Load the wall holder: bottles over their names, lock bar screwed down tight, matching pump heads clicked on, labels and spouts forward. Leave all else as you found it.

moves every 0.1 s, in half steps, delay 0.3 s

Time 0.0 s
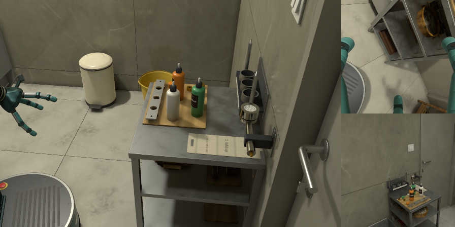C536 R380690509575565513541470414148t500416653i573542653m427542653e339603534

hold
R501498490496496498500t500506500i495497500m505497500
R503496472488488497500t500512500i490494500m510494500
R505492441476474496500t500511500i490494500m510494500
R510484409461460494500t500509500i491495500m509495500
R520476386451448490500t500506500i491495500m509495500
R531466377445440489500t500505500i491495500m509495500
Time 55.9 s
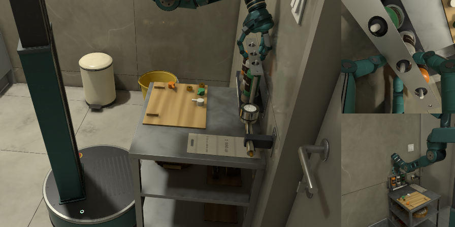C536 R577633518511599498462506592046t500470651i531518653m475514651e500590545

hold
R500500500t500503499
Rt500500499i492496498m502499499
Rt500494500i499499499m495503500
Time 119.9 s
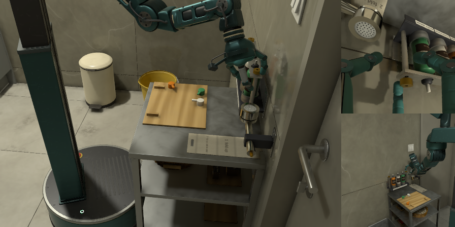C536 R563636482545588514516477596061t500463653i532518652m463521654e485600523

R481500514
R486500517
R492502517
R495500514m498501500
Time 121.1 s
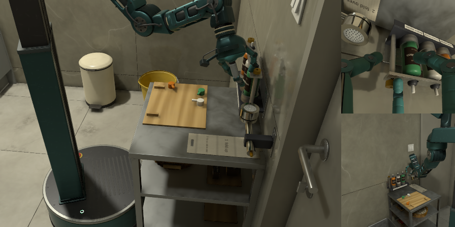C536 R558636488545588514516477596054t500462653i532518652m472516651e482606526

R523500492m490506502
R521500484
R514500481
R508500483
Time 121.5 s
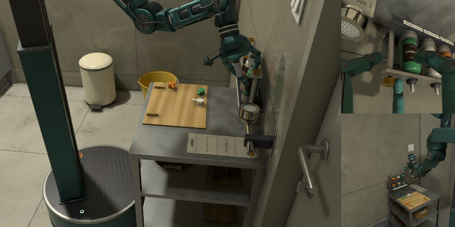C536 R562636490545588514515477596057t500462653i532518652m468518652e484604527

R505498486m504498499
R501498486500500500500m506497499
R497500484m507496499
R492500483m507496499
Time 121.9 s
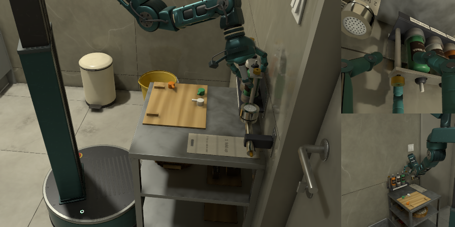C536 R565636487545588514516477596063t500462653i532518652m461522653e486601525

R488500483m508496499
R485500487m508495498
R481500492m509495498
R480500496m509495498
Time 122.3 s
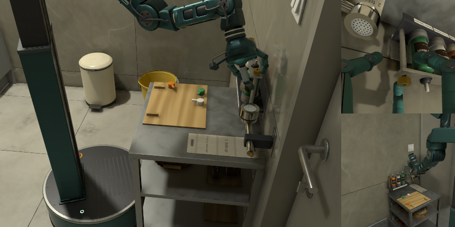C536 R565636483545588514516477596061t500462653i532518652m463521653e486599523

R478500502m510494498
R479500508
R483500514
R487500515
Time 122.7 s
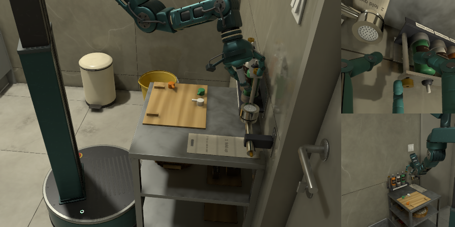C536 R562636481545588514516477596058t500462653i532518652m468519652e484600522

R491500515m496502501
R495500514m495503501
R497502516m494503501
R502502518m494504501
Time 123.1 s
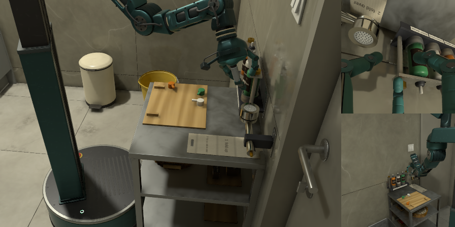C536 R558636484545588514516477596053t500462653i532518652m474515651e482604523

R508500517m493504501
R514500517
R517500512m493504502
R521502508m491505502
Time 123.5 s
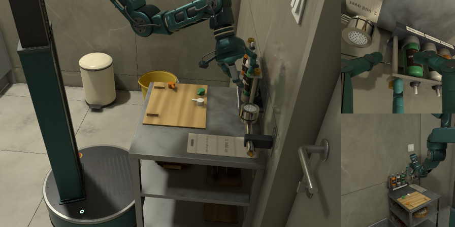C536 R557636487545588514516477596055t500462653i532518652m471517651e481606525

R522502504m490506503
R524502498m489506503
R523500492m490506502
R521500486m492505501
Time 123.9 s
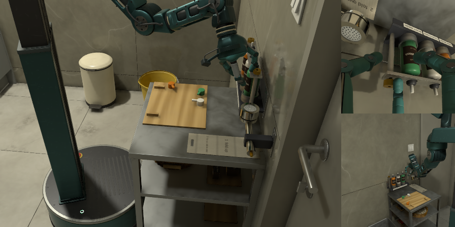C536 R560636489545588514516476596055t500462653i532518652m472516651e482605526

R517498484
R509498485m501499500
R505498486m505497499
R501500484m506496499
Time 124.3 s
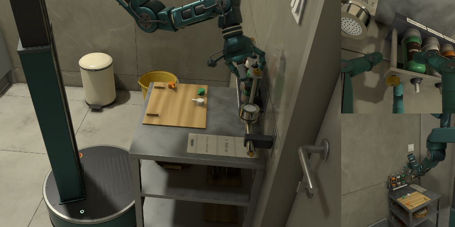C536 R564636489545588514515477596062t500462653i532518652m462522654e485602526

R497500484m507496499
R492500483m507496499
R489500485m508496498
R485500487m508495498
